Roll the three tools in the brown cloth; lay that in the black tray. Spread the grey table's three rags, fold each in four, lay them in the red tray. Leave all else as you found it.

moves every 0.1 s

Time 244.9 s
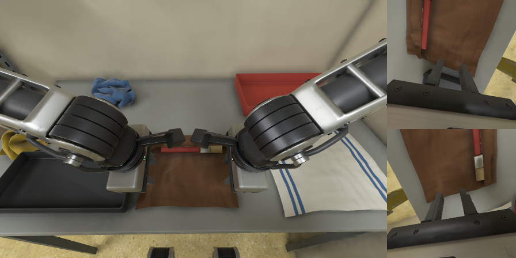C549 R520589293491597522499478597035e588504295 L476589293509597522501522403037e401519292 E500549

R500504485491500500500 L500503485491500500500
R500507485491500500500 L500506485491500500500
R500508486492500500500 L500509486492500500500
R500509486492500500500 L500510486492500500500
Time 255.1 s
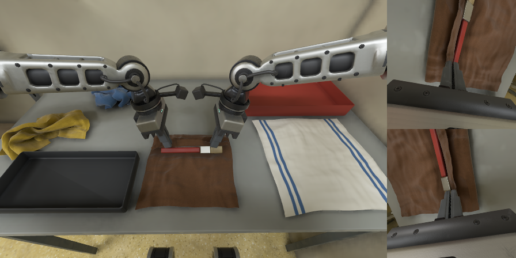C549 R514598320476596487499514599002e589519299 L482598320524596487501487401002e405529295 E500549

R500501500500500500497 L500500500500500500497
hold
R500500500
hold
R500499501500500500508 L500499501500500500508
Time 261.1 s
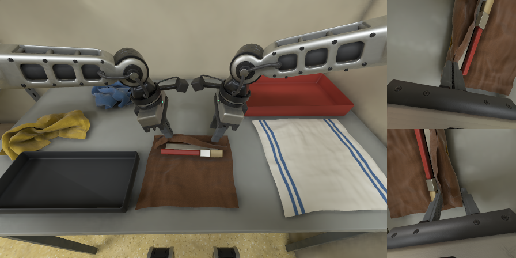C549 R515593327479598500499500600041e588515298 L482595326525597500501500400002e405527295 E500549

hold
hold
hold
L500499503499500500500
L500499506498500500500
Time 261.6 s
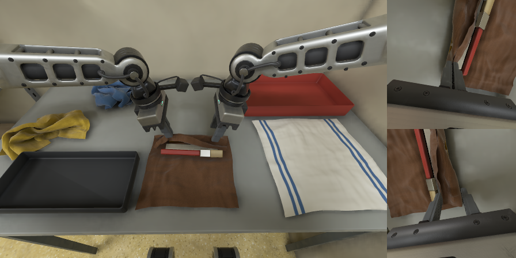C549 R515593327479598500499500600041e588514298 L482595327525597499501499400002e406527295 E500549

L500499509497500500500
L500500510496500500500
L500500510496500501500
L500500510496500500500
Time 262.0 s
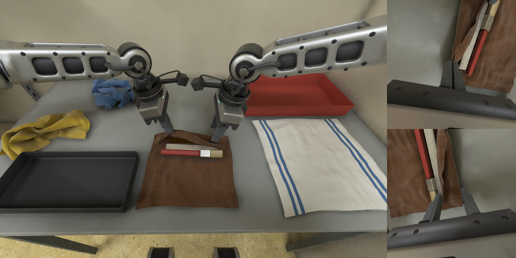C549 R515593327479598500499500600041e588514298 L482594331524597494501494400002e408528297 E500549

L500500510496500500500
L500502510496500500500
L500504510496500500500
L500506509496500500500
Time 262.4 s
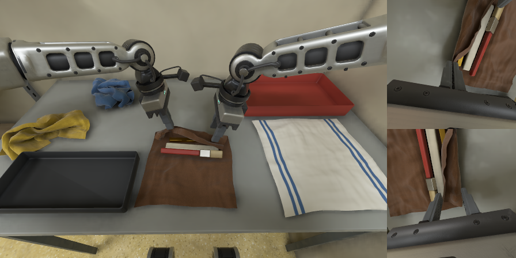C549 R515593327479598500499500600041e588514298 L482595335524596488501488401002e412529299 E500549

L499507509496500500500
L500507508496500500500
L500508507497499500500
L500509506498500500500
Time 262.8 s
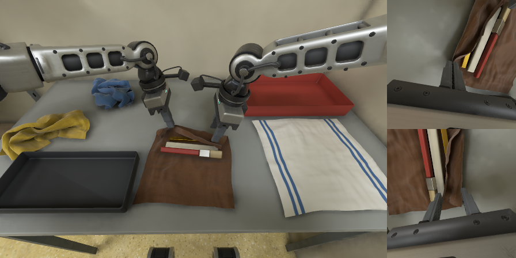C549 R515593327479598500499500600041e588514298 L482598338525595483501482402002e416532300 E500549

L500509505498500500500
L500507504498500500500
L500504503
hold
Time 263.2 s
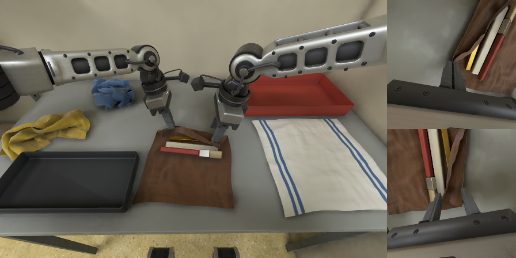C549 R515593327479598500499500600041e588514298 L482601340525595480501479402002e418534301 E500549

hold
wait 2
R500501496500500500496
R500502493
R500502490500500500496
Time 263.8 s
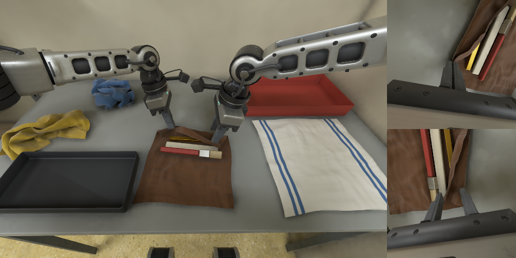C549 R515594325479598500499500600037e588514298 L482601340525595480501479402002e418534301 E500549

R500503489
R500504490500500500496
R500505492
R500508495500500500496
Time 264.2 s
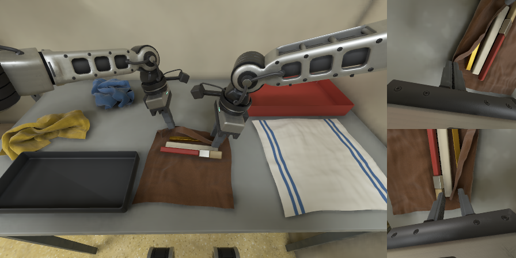C549 R515595321479598500499499600028e589514298 L482601340525595480501479402002e418534301 E500549

R500512497
R500512499499500500496
R500510500
R500506502500500500496
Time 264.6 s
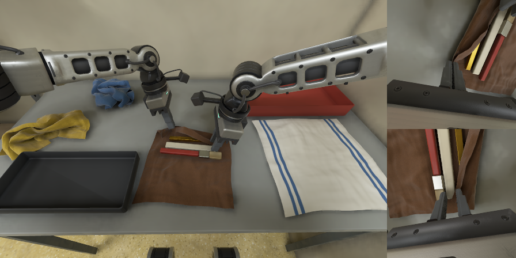C549 R515600320479598500499500600020e588517298 L482601340525595480501479402002e418534301 E500549

R500502505
R500500509500500500496
R500500513
R500500515500500500497
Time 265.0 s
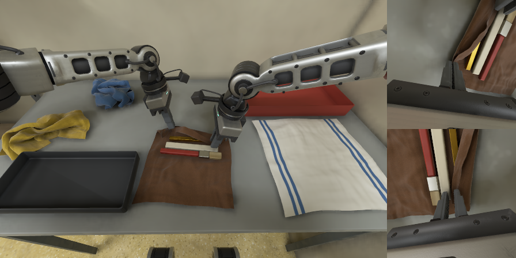C549 R515600324479598499499500600013e588518299 L482601340525595480501479402002e418534301 E500549

R500500517
R500500516500500500497
R500500516
R500501515501500500497
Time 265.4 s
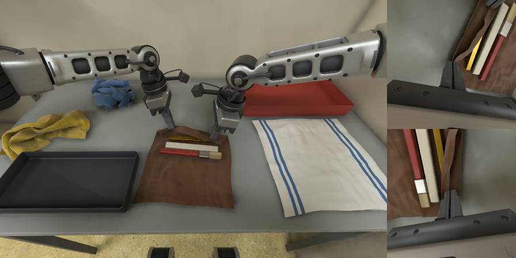C549 R515600331479598499499500600002e586520300 L482601340525595480501479402002e418534301 E500549

R500502514
R500503514500500500500
R500504514
R500504514
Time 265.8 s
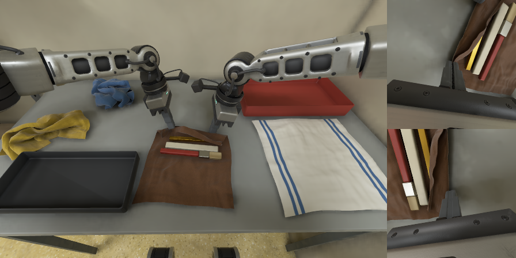C549 R515602337479598500499500600000e583522301 L482601340525595480501479402002e418534301 E500549

R500503514
R499502514
R500502514
R500501513
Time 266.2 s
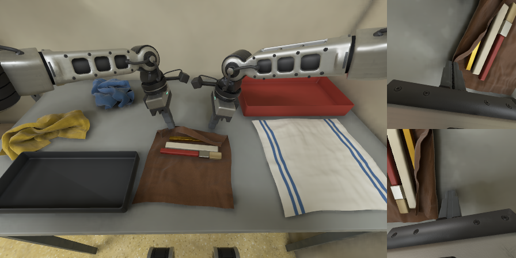C549 R515603343479598500499500600000e581524303 L482601340525595480501479402002e418534301 E500549

R500501511
R500501507
hold
hold
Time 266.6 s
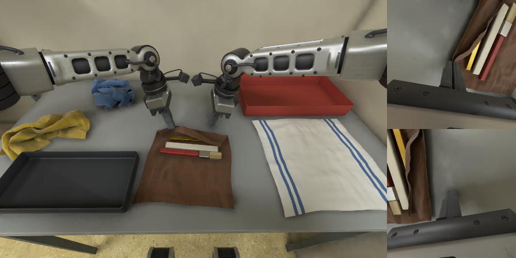C549 R515603346479598500499500600000e579525303 L482601340525595480501479402002e418534301 E500549

hold
R500497500 L500501501501500500510
R500494500e499493500 L500502503503500500518
R500491500 L500502504505500500500
R500491500 L500502505506500500500
